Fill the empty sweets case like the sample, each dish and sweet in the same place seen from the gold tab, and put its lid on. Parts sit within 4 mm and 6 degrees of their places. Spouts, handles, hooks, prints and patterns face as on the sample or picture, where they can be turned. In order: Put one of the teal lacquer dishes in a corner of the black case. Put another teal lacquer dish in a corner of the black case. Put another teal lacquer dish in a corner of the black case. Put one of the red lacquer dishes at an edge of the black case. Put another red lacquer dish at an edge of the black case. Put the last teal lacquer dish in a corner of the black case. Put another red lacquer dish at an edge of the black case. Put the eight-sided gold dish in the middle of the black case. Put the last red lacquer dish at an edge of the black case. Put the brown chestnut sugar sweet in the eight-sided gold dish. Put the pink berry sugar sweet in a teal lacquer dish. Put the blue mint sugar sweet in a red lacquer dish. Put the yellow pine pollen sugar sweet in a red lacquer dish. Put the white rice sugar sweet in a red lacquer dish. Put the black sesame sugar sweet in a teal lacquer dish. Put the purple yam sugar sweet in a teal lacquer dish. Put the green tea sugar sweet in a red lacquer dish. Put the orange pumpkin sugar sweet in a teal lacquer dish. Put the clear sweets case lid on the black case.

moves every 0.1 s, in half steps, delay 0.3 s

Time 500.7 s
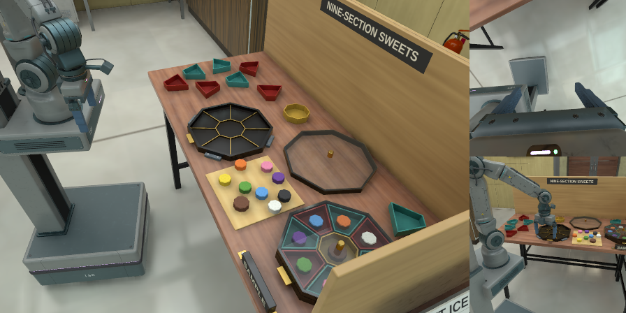C544 R402643438499600500512500401110e344543489

hold
R500504500
R500512500e500512500
R500526500e498528501
R500538500e498540501
R500546500e502544499
R500554500e506544498
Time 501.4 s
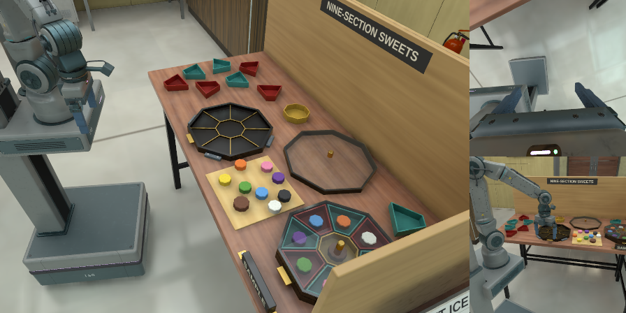C544 R402644438499600500512500401110e344543489

R500552500e506544498
R500546500e503542500
R500540500e498542501
R500540500e497542500
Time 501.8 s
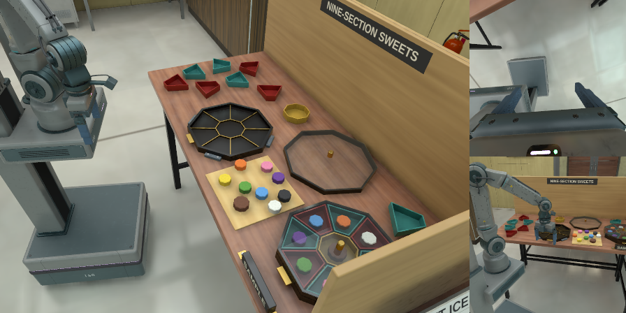C544 R402655438499600500512500401110e344552489

R500540500e499542498
R500542500e500542500
R500542500e500542500
R500540500e500542500
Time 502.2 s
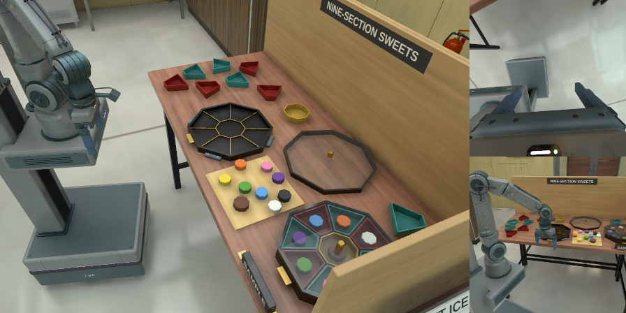C544 R402664438499600500512500401110e345561489

R500540500e500542500
R500540500e498542501
R500540500e500542500
R500538500e498542501
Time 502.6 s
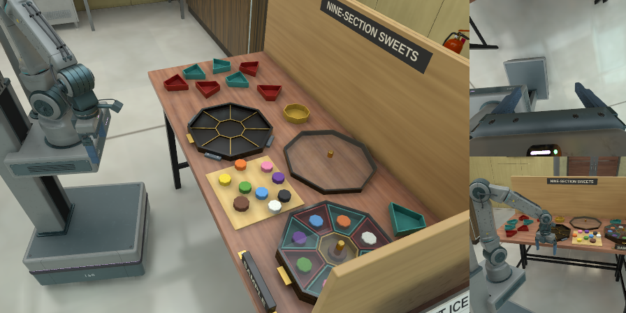C544 R402673438499600500512500401110e345570489

R500532500e494542502
R500520500e493534500
hold
R500502500
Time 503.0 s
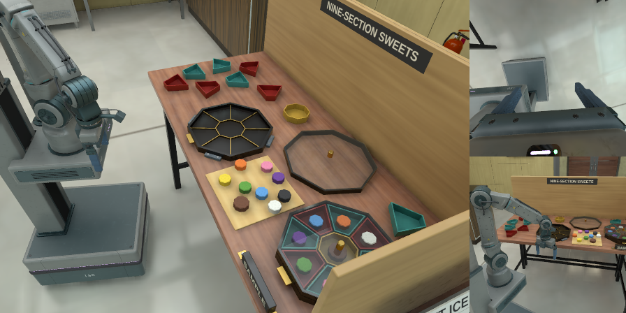C544 R402682438499600500512500401110e345579489

hold
hold
hold
B500500498
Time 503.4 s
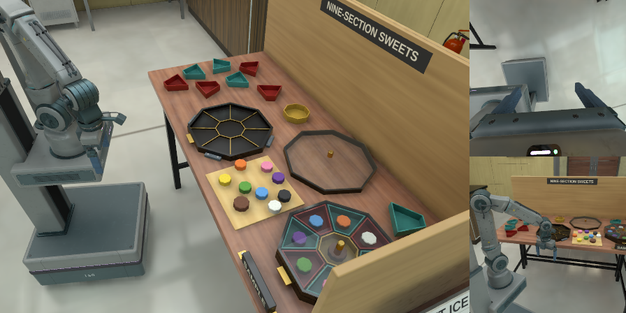C544 R402683438499600500512500401110e343583489

B500500490
B500500474
R499500498 B500500457
B500500443
R499500498 B500500434
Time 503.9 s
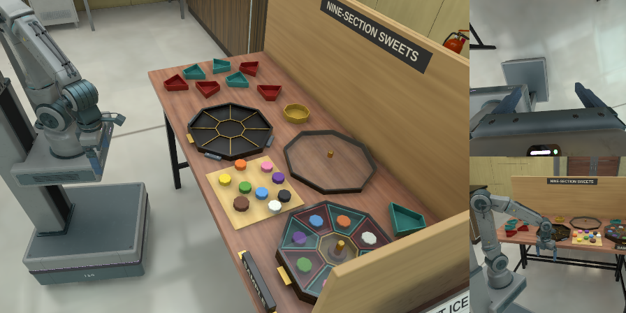C544 R401683437499600500510500401110e344583489

B500500428
B500500426
B500500428
B500500433
